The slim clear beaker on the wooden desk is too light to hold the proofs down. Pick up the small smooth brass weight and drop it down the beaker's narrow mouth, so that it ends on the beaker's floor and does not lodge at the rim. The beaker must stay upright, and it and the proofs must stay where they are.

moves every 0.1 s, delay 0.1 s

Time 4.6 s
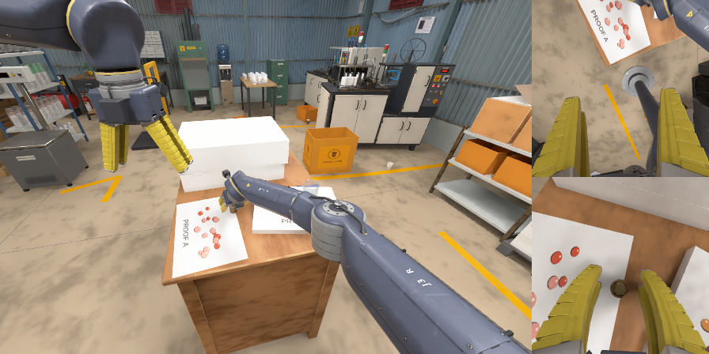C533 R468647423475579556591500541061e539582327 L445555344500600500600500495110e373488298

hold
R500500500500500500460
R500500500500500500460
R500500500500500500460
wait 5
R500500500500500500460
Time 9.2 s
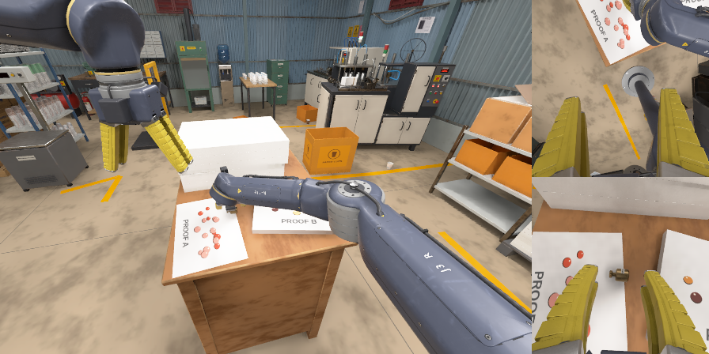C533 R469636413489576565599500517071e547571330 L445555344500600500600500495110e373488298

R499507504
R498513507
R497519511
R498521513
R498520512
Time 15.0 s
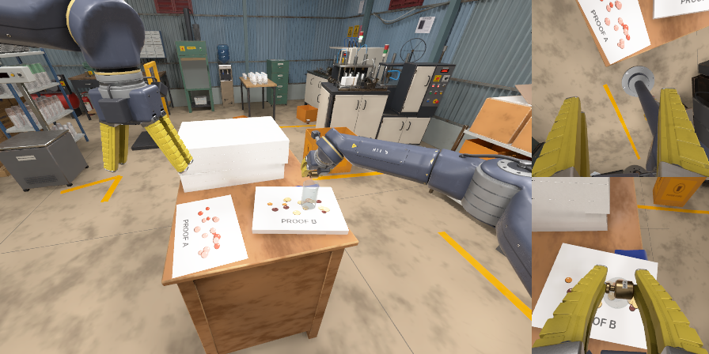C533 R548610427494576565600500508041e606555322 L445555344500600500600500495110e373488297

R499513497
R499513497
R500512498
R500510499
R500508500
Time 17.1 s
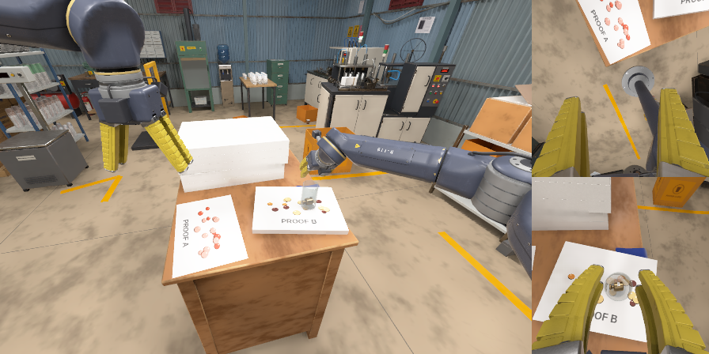C533 R548605422494575566600500508054e609552320 L445555344500600500600500495110e373488297

R502475481
R502481483
R502486486
R502492490
hold
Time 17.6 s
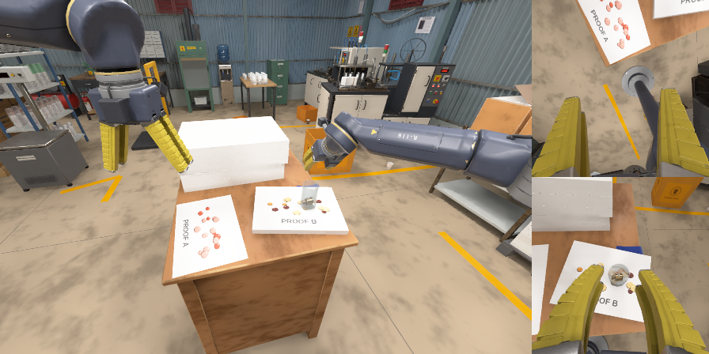C533 R549593413494575566600500508054e616543316 L445555344500600500600500495110e373488298

hold
R500500500
hold
hold
hold
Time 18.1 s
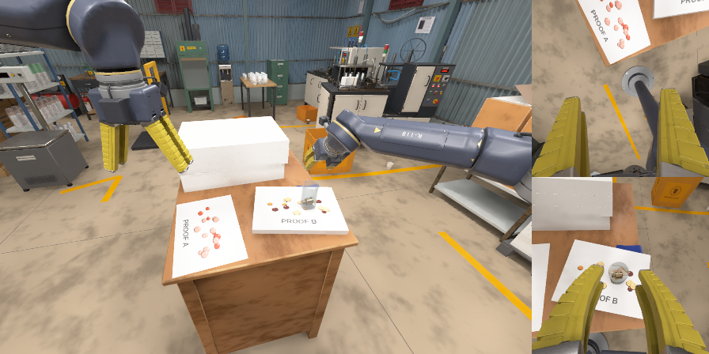C533 R549592412494575566600500508054e616542315 L445555344500600500600500495110e373488298

hold
hold
hold
hold
hold
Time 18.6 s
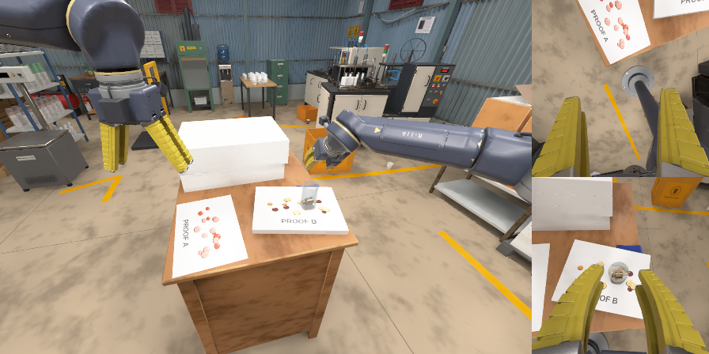C533 R549592412494575565600500508054e616542315 L445555344500600500600500495110e373488298

done
